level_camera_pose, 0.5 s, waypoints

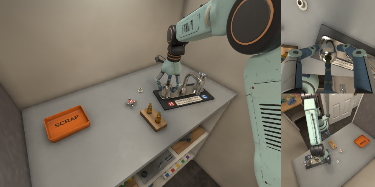R 157 417 560, 0 100 0, 98 0 22, 54, tips 0 -35 146, 30 17 146, -31 18 147. Base. Camera 490, 3 64 77, 100 -5 0
R539604390500600500598500522054t500500500i500500500m500500500 B500500500

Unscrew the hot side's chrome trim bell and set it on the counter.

R539604390500600500599500488006t500522493i473485488m528484488
